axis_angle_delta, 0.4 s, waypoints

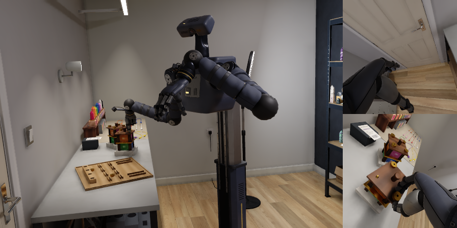R 167 -706 181, -1 -1 -100, -40 -92 2, 30, tips 15 24 124, 24 69 126, 7 70 126, -10 39 63, -22 39 57. L 457 320 436, 0 0 -100, -100 0 0, 96, tips 15 12 123, 21 -106 124, 4 -106 125, -13 -107 122, -28 -104 102. Base. Camera 1070 1307 625, -52 -84 -16, -84 54 -6

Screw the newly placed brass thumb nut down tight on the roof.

right position: -0.1 0.0 0.6; rotation: 0.00 -0.01 1.00 47.0; thumb: -0.1 0.0 0.0; index: 0.0 0.0 0.0; middle: 0.0 0.0 0.0; ring: 0.0 0.1 0.3; little: 0.1 0.0 0.3
left position: 0.0 0.0 0.0
base: 0.0 0.0 0.0
